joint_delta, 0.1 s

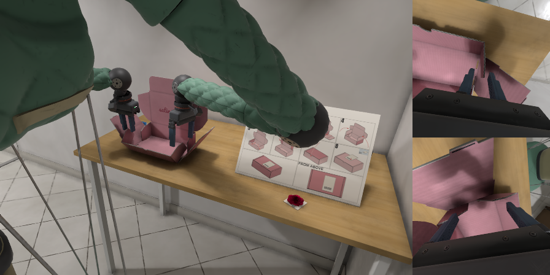R joints 40 34 -72 106 53 -91 -17, 596 -68 85, -9 0 -100, -99 12 9, 109. L joints 28 44 -62 118 40 -88 61, 564 168 95, 10 0 -99, 1 100 0, 31. Torso joints 911. Base. Camera -229 -554 562, 82 38 -44, 43 -90 3

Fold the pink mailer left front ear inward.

R499498501490513499492501 L491495495482492515493500 B500500500
